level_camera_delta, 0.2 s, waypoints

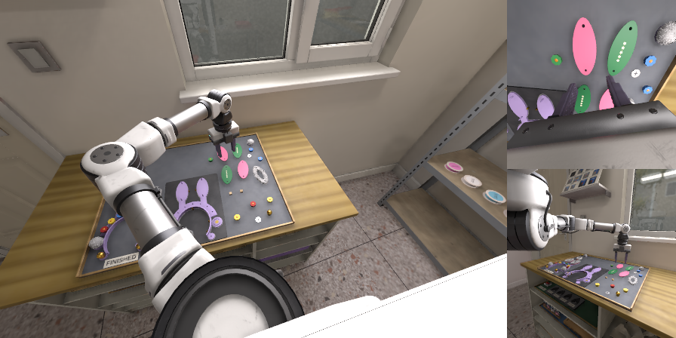R -114 529 559, 0 100 -1, 83 1 55, 54. Base. Camera 598, 0 75 66, 100 0 0

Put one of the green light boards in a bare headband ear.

R522508543500537499500 B500500500
